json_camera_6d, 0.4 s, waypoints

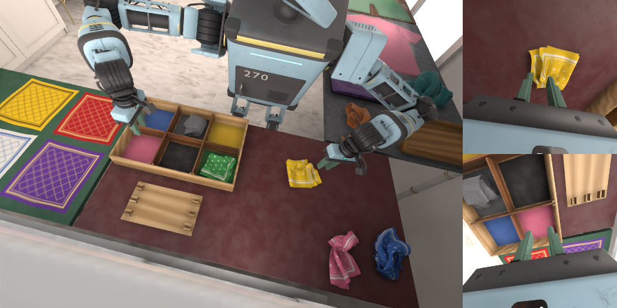R -308 -90 699, -8 52 85, -22 82 -52, 30. L 368 48 824, -26 50 83, -96 -12 -24, 28. Base. Camera 793, 9 -51 -86
{"right": {"position": [-0.308, -0.090, 0.699], "rotation": [0.972, 0.232, -0.048, -0.222, 0.824, -0.521], "gripper": 0.030}, "left": {"position": [0.368, 0.048, 0.824], "rotation": [0.022, 0.860, -0.509, -0.965, -0.115, -0.236], "gripper": 0.028}, "base": [0.000, 0.000, 0.000]}

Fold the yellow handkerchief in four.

{"right": {"position": [-0.309, -0.089, 0.699], "rotation": [0.972, 0.232, -0.048, -0.222, 0.824, -0.521], "gripper": 0.030}, "left": {"position": [0.366, 0.053, 0.830], "rotation": [0.020, 0.864, -0.502, -0.981, -0.079, -0.176], "gripper": 0.053}, "base": [-0.001, 0.000, 0.000]}
